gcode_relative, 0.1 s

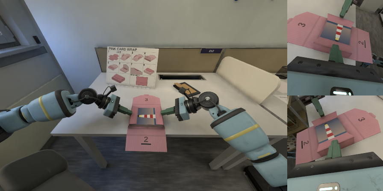R 589 83 798, -14 82 -56, 99 17 0, 0. L 516 246 796, 37 -73 -58, -89 -46 0, 0. Base. Camera 234 36 1180, 72 33 -61, 41 -91 0

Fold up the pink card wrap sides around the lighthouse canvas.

T1 G91 G1 X2.0 Y-7.2 Z2.3 A0.0 B0.0 C-0.4 S0.1
T2 G91 G1 X0.1 Y4.9 Z4.0 A0.9 B0.4 C-0.7 S0.0
